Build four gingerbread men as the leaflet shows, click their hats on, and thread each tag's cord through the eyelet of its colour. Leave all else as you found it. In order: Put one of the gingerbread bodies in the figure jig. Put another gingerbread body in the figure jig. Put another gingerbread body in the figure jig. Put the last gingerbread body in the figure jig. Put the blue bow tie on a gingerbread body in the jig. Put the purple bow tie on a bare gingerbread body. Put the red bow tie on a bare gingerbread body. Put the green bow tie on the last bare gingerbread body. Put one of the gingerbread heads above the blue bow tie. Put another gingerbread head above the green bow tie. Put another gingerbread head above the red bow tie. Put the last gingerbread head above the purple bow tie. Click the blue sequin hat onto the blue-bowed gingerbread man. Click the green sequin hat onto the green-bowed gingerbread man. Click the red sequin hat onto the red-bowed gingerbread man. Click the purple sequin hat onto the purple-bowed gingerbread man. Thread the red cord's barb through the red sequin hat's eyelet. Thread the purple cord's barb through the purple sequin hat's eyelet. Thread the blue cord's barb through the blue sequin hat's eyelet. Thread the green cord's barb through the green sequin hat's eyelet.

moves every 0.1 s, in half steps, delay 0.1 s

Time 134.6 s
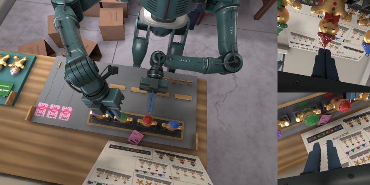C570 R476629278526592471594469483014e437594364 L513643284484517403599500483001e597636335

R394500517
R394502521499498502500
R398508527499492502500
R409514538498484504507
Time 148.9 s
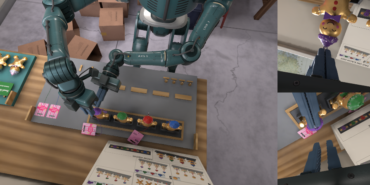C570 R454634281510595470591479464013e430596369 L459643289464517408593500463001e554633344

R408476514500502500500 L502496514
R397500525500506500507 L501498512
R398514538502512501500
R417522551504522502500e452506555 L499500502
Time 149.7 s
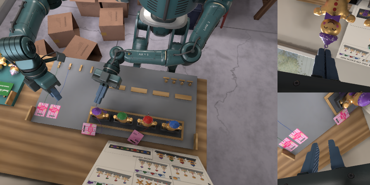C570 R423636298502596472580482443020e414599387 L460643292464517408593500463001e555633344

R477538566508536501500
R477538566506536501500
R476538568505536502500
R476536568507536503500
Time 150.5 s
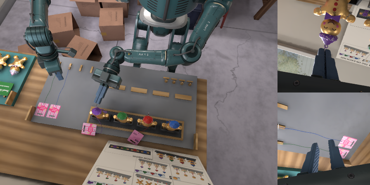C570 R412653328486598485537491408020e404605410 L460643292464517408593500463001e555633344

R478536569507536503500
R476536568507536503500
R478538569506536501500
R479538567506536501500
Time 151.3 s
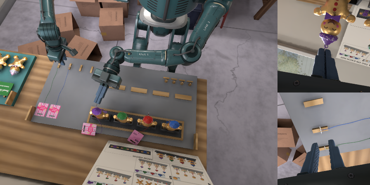C570 R404670357479598503484500401020e402610429 L460643292464517408593500463001e555633344

R499518502
hold
hold
hold
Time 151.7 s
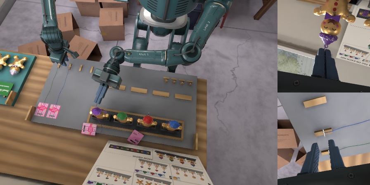C570 R403673358479598504483500401020e402610429 L460643292464517408593500464001e555633344

R497510497500500500493
R494522493
R493524495
R497518497
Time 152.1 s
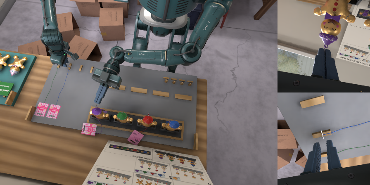C570 R402677357479598504483500401013e402610428 L460643292464517408593500464001e555633344

R500514500
R500514500
R500510500
hold
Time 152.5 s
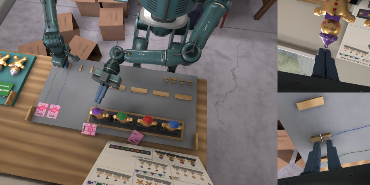C570 R402680357479598504483500401013e402611428 L460643292464517408593500463001e555633344

hold
R500500500498500499487
hold
hold
hold
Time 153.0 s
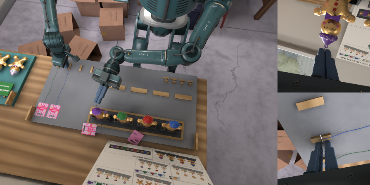C570 R402680357479598503483500401002e402611428 L460643292464517408593500463001e555633344

R500496500
R500482500
R500470500
R500466500
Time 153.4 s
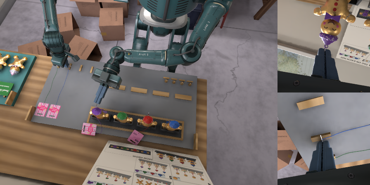C570 R402678357479598503483499401001e402611428 L460643292464517408593500463001e555633344

R500470500
R500484500
R500494500
hold
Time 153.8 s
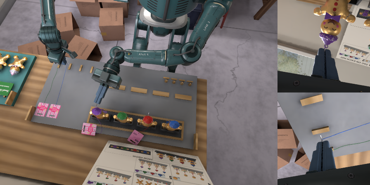C570 R402672357479598503483499401001e402610429 L460643292464517408593500464001e555633344

hold
hold
hold
hold
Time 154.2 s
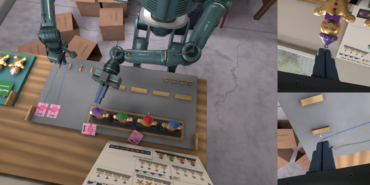C570 R402672357479598503483499401001e402610429 L460643292464517408593500464001e555633344

R499486487499492502500 L508498512e507496494
R499472471497482503500 L513496525e512498492
R501458459494474504500 L516496529e514502493
R499448452490470507500 L515500526503500499500
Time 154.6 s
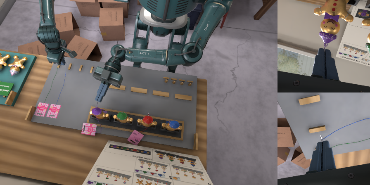C570 R402669354478598501490498401001e402610428 L461642295464517408593500463001e556633343

R501442448490466507500e501484483 L511510520508500497500e503502497
R502440446490464507500 L508520512511500494500e504506500
R500440445489466506500 L503532503518500493500e501508503
R500442445489466506500 L498542495523500493500e496506505
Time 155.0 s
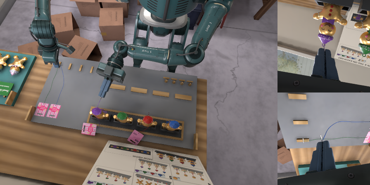C570 R402657343475596488515491402001e402607423 L464644299464523409593500463001e558634342

R503442444490464507500 L495542487524500491500
R503442444490466507500 L494536480524500491500
R503442443489466506500 L492528479518500493500
R506446441489464506500 L494520484514500493514
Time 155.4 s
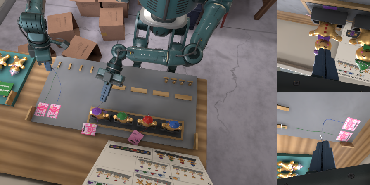C570 R402644330476594474541486410001e403604418 L463653296466541415593500463001e556634344

R508450438490464507500 L497512492
R509450434490466507500
R513454431489466506500
R513458431489466506500
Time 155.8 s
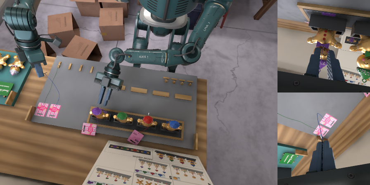C570 R404632316481590461564482426001e404602410 L462656294468547418593500463015e554634345

R514460429489464506500
R515460426489464506500e519478456 L502498501
R515462426490466507500e524478451 L511484516497500503500
R514460428490466509500 L525470528491498505513
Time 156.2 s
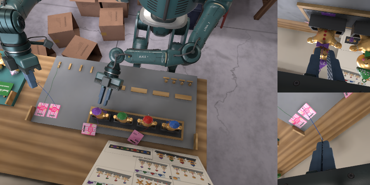C570 R407623301489586450583480448001e408598400 L462656295468547418593500463015e555634344

R517462427488466508500 L553470523487496505500
R523460427489466506500 L579474509488494503500e569506472
R540462428489466504500 L595478494489492504500e581504470
R561466431488468501500 L601484483490492502500e587504475
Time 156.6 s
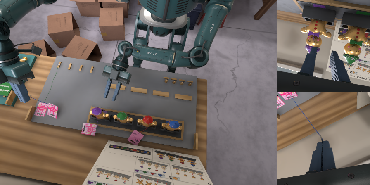C570 R410615284499581442594481473001e415595387 L473650299468539414594500465028e565635340

R581478444492476499500 L605488481490492502500e589504480
R597490459493484495500 L606488479490490502500e589502487
R606498472495490491500 L606486479490490502500e591502492
R607500480498494490500 L605486481490490502500e593498497
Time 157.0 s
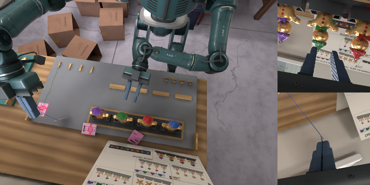C570 R428609271512578438597479493001e423593376 L496646295473532409596500471028e584636335

R608502482500496491500 L607488481490490502500e592496504
R608502482499496488500 L605488481490492502500e594494511
R608504482499496488500 L605488481490492502500e593494517
R609502480498496490500 L603486480490490502500e587492521
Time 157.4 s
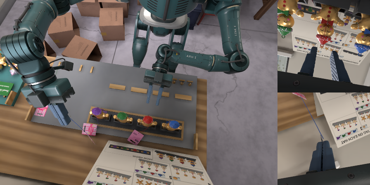C570 R451610267520575438596471497001e428593371 L519643291478524406597500477028e605635336

R611502481498494490500 L591490472493492501500e577490523
R608502482498494490500 L573494464493494501500e563490521
R608502482499496488500 L539498460e532492512
R608504482499496488500 L511502461e502496501
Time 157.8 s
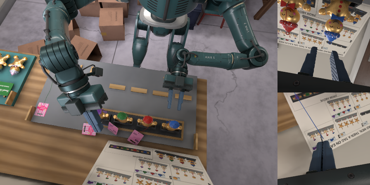C570 R476610262528573437593464501001e437593364 L538641285483518403598500483028e623633340

R607502481498494490500 L498502475
R607502481498494490500
R608500482498496490500 L500500500
R608502482498496490500e569498478
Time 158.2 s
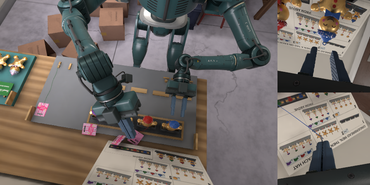C570 R500611258536569438590457505001e449594357 L540641279484517403599500483028e623633340

R608508482500496489500
R605516485502496490500
R589544496511496490500
R568572504520498489500
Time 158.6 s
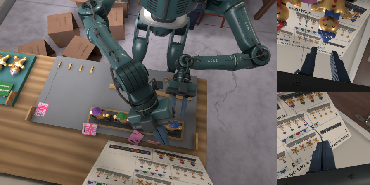C570 R526614254544567440586450507001e471596351 L540641279484517403599500483028e623633340

R538594512526498492500
R518602519529498493500
R506594520528500495500
R504578521524500495500
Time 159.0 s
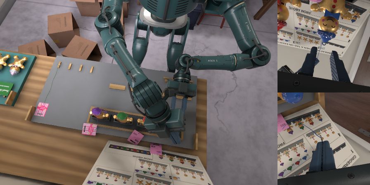C570 R534635257549575455582444497001e478606350 L540641279484518403599500483028e623633340

R503556523519500497500
R502536525516500498500e494508499 Le500500500
R502518516
R500504504
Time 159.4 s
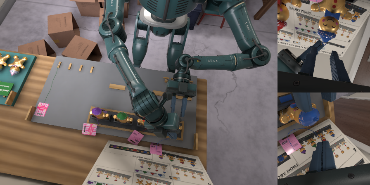C570 R535645261551579465581443489001e478609349 L540641279483518403599500483028e623633340

hold
hold
hold
hold
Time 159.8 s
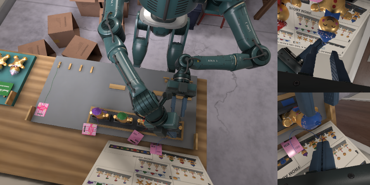C570 R535646262551579465581443489001e477609350 L540641279484518403599500483028e623633340

hold
hold
hold
hold
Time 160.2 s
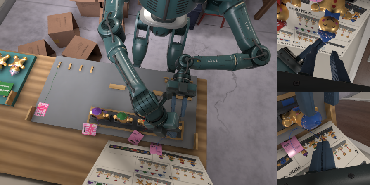C570 R535646262551579465581443489001e477609350 L540641279484518403599500483028e623633340

hold
hold
hold
R502502505502500501500 L499504493500500500487
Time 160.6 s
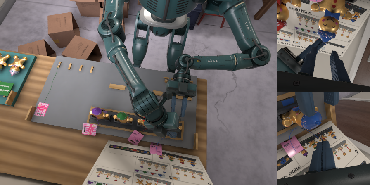C570 R535646262551579465581443489001e477609350 L540641279484518403599500483028e623633340

R504502511 L498508486
R505502513503500499500 L496508485
R505502513 L496504485
R505502513 L497502488
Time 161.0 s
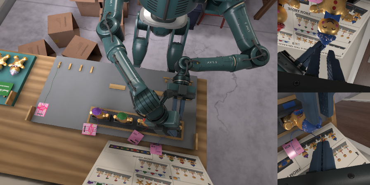C570 R535646263551579467581443488001e475609350 L539643277484518403599500483015e622633340

R502502510 L500502489
R502502510 L500500491
R502500510 L500500491
R501500507 L498500495
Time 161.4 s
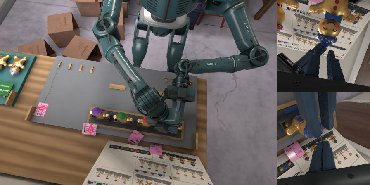C570 R536647266551579467581443488001e472610350 L539643274484518403599500483015e622633340

R501500507
R502500510 L500500500
R501500512
R500500511
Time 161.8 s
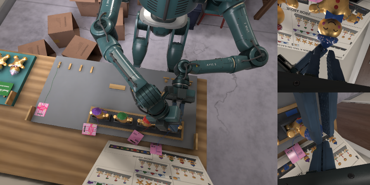C570 R537647268551579467581443488001e470610350 L538643274484517403599500483015e621633340

R500500509
R502500505
hold
hold
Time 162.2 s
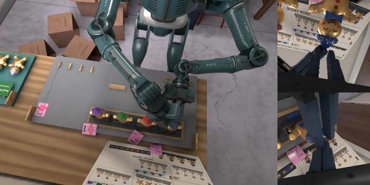C570 R537647270551579467581443488001e468610350 L539643274484517403599500483015e621633340

hold
hold
hold
hold
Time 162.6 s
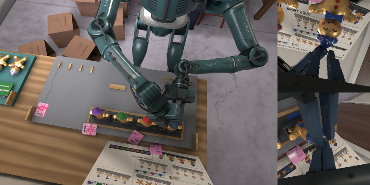C570 R537647270551579467581443488001e468610350 L539643274484518403599500483015e621633340

hold
hold
hold
hold
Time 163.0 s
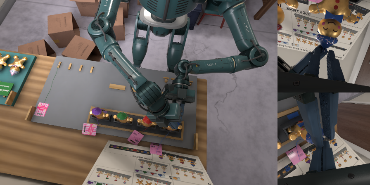C570 R537647270551579467581443488001e468610350 L539643274484518403599500483015e621633340

hold
hold
hold
hold
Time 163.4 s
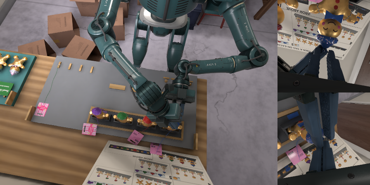C570 R537647270551579467581443488001e468610350 L539643274484518403599500483015e621633340

hold
hold
hold
hold
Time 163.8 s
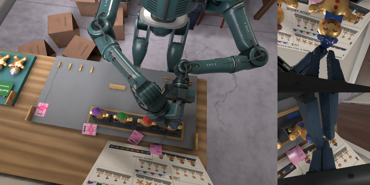C570 R537647270551579467581443488001e468610350 L539643274484517403599500483015e621633340

hold
hold
hold
hold
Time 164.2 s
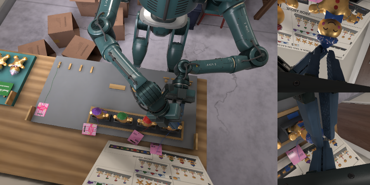C570 R537647270551579467581443488001e468610350 L539643274484518403599500483015e621633340

hold
hold
hold
hold
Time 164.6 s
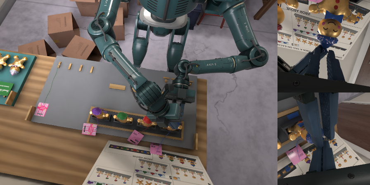C570 R537647270551579467581443488001e468610350 L539643274484518403599500483015e621633340

hold
hold
hold
hold
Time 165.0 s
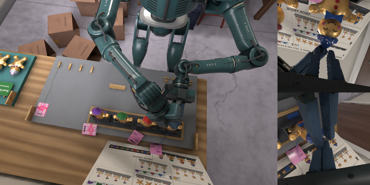C570 R537647270551579467581443488001e468610350 L539643274484517403599500483015e621633340

hold
hold
hold
hold
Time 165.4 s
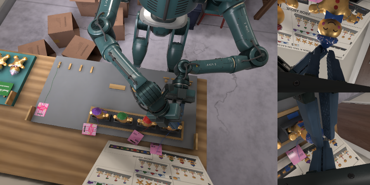C570 R537647270551579467581443488001e468610350 L539643274484518403599500483015e621633340

hold
hold
hold
hold
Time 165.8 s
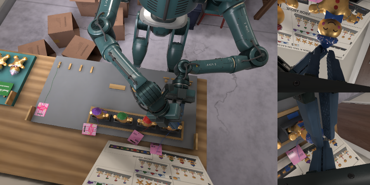C570 R537647270551579467581443488001e468610350 L539643274484517403599500483015e621633340

hold
hold
hold
hold
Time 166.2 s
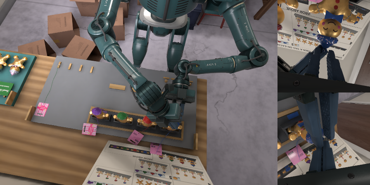C570 R537647270551579467581443488001e468610350 L539643274484517403599500483015e621633340

hold
hold
hold
hold
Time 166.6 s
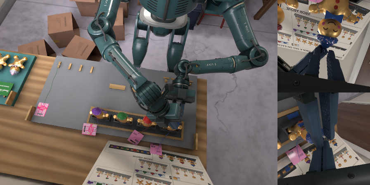C570 R537647270551579467581443488001e468610350 L539643274484517403599500483015e621633340

hold
hold
hold
hold
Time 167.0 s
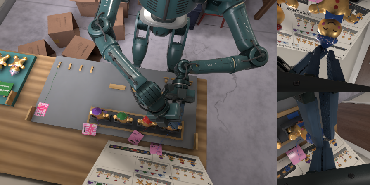C570 R537647270551579467581443488001e468610350 L539643274484518403599500483015e621633340

hold
hold
hold
hold
